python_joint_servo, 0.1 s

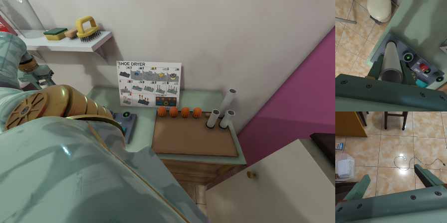R joints -21 0 54 31 120 21 116, -203 -455 516, -41 -42 -81, -84 51 16, 110. L joints 117 123 -84 50 109 -125 35, -41 803 1019, -1 0 -100, 92 -38 -1, 40. Torso joints 358. Base. Head 50 49. Camera 109 60 1392, 43 50 -75, 76 -65 0
right.servo_j([-0.358, 0.005, 0.935, 0.540, 2.100, 0.370, 2.017])
right.gripper.move(0.110)
left.servo_j([2.043, 2.154, -1.462, 0.877, 1.895, -2.180, 0.615])
left.gripper.move(0.040)
torso.move(0.358)
base.move(0.000, 0.000, 0.000)
head.move(0.867, 0.851)

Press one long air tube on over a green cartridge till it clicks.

right.servo_j([-0.359, 0.004, 0.935, 0.542, 2.101, 0.371, 2.015])
left.servo_j([2.057, 2.154, -1.477, 0.866, 1.880, -2.162, 0.596])
left.gripper.move(0.029)
